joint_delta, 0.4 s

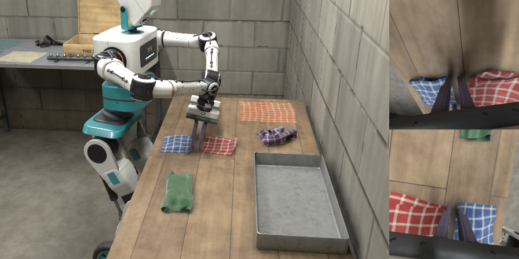R joints 88 42 -98 97 90 -94 -47, 433 -248 23, -18 -16 -97, -96 -18 21, 18. L joints 92 1 -108 79 111 -55 -8, 412 -139 22, -14 -36 -92, 96 17 -21, 18. Torso joints 334. Base. Camera 914 -1910 876, -25 88 -41, 96 28 0

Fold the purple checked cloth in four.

R534537541538527499544510 L580522496557492485571512 B500500500
